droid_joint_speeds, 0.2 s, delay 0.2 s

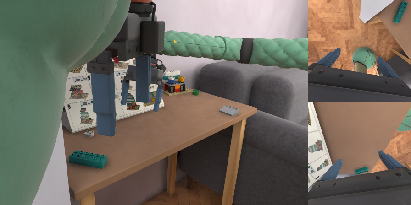R joints 85 24 -82 104 -86 80 -26, 698 114 841, -8 31 -95, -97 -26 0, 110. L joints 80 92 -52 141 113 -107 76, 407 434 995, 0 0 -100, 41 -91 0, 110. Torso joints 477. Base. Camera 177 645 1113, 62 -71 -34, -75 -66 3

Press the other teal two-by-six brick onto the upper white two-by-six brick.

[-0.07, -0.46, 0.03, -0.35, 0.04, -0.07, -0.23, 0.00, 0.00, -0.01, 0.00, 0.00, 0.00, 0.00, 0.01, 0.00, 0.000, 0.000, 0.000, 0.00]
